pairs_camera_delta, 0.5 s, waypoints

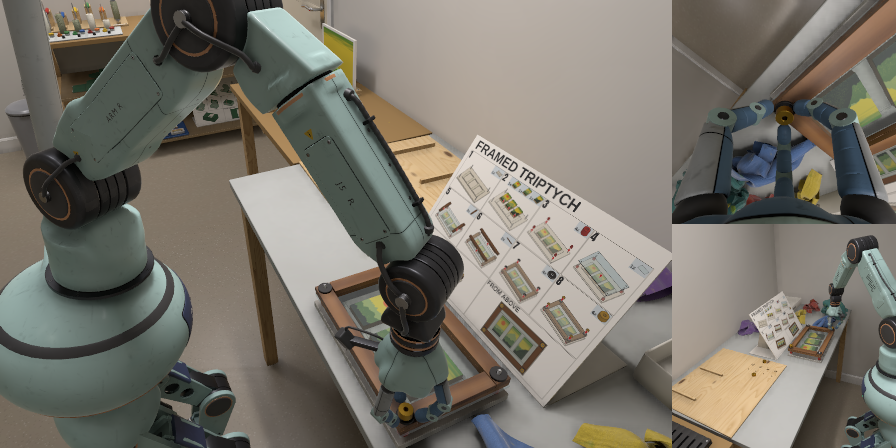R 98 261 660, 2 81 59, 77 -39 51, 28, tips 0 -22 147, 19 11 147, -19 11 146. Base. Camera 1478, -1 -81 -59

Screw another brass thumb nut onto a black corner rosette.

position x=+2 y=+1 z=-2 rotation rx=-0.8 ry=-51.0 rz=-37.3 grip=+1 index index_x=+0 index_y=+1 index_z=+0 middle middle_x=+1 middle_y=+0 middle_z=+0 | base forward=+0 left=+0 turn_left=+0.0
